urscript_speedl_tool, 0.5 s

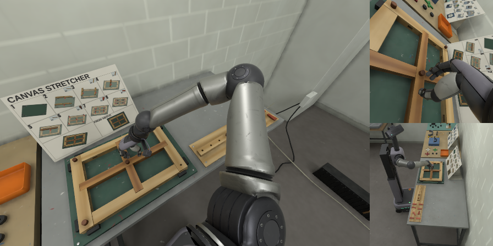R -206 517 293, 5 100 1, -100 5 -5, 30, tips 13 18 104, 20 61 106, 5 61 105, -8 34 55. Base. Head -43 48. Camera 587, 0 74 67, 100 0 0

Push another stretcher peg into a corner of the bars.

speedl(in_tool([-0.068, -0.265, 0.012, -0.03, 0.01, -0.01]), a=5)
rq_move(158)
set_thumb([0.000, 0.000, 0.000])
set_index([0.000, 0.000, 0.000])
set_middle([0.000, 0.000, 0.000])
set_ring([0.000, 0.000, 0.000])
set_base([0.000, 0.000, 0.000])
set_head([0.00, 0.00])
